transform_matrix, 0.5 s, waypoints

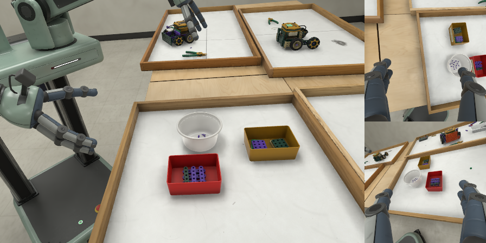R 596 20 248, 38 79 -48, 80 -54 -26, 126, tips 0 -75 146, 12 74 147, -12 74 147. L 471 487 285, 40 19 -89, 57 -82 8, 126, tips 0 75 145, 12 -74 147, -12 -74 147. Camera 1048 -123 524, -61 54 -58, 70 71 -8
right matrix: 0.464 0.799 0.382 0.596 0.287 -0.544 0.789 0.020 0.838 -0.256 -0.481 0.248; gripper: 0.126; thumb: 0.000 -0.075 0.146; index: 0.012 0.074 0.147; middle: -0.012 0.074 0.147
left matrix: 0.715 0.571 0.403 0.471 0.543 -0.817 0.194 0.487 0.440 0.080 -0.894 0.285; gripper: 0.126; thumb: 0.000 0.075 0.145; index: 0.012 -0.074 0.147; middle: -0.012 -0.074 0.147

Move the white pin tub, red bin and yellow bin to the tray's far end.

left matrix: 0.552 0.653 0.518 0.644 0.504 -0.757 0.417 0.428 0.664 0.031 -0.747 0.180
